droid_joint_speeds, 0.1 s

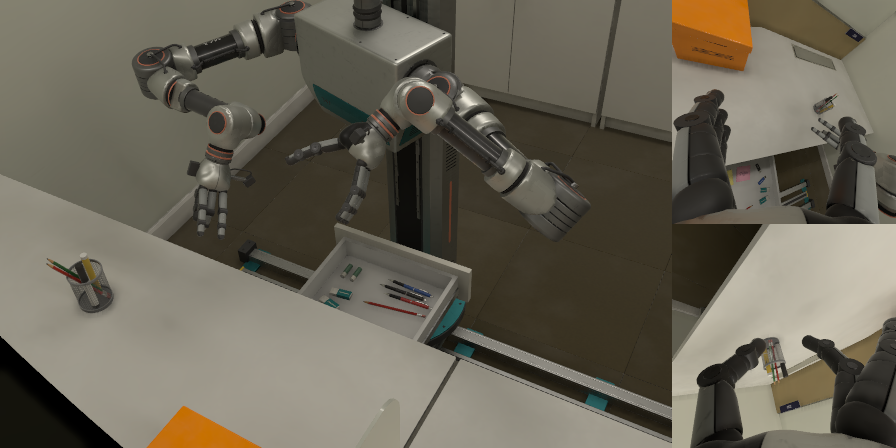R joints 87 23 -93 124 52 -92 34, 569 -23 424, 55 4 -83, 30 92 25, 42, tips 0 -30 145, 23 103 129, 0 29 147, -23 102 129. L joints 57 77 -11 133 -100 82 -24, 471 320 658, 83 -21 -51, 4 -90 43, 126, tips 0 76 145, 23 -74 147, 0 -74 147, -23 -74 147. Torso joints 592. Base. Camera 1109 1224 1563, -44 -60 -67, -75 65 -8

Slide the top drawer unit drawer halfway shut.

[-0.14, -0.25, 0.08, 0.22, 0.27, -0.13, 0.72, 0.67, 0.000, 0.000, 0.000, 0.000, 0.000, 0.000, 0.000, 0.000, 0.000, 0.000, 0.000, 0.000, -0.04, 0.02, 0.01, 0.02, 0.00, -0.03, 0.01, 0.00, 0.000, 0.000, 0.000, 0.000, 0.000, 0.000, 0.000, 0.000, 0.000, 0.000, 0.000, 0.000, 0.008, 0.000, 0.000, 0.00]
